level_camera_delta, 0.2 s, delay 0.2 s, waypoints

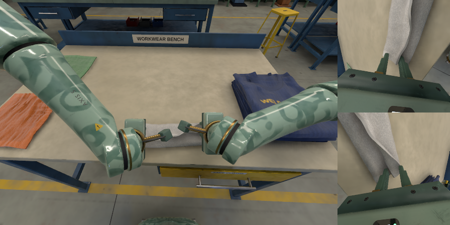R 120 408 249, 0 80 60, 1 -60 80, 28. L -89 406 227, 0 79 61, -2 61 -79, 28. Base. Head 0 52. Camera 1265, 0 78 62, 100 0 0

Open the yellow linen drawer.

R500497484490500500500 L500499488492500500500 B501499500 E500498
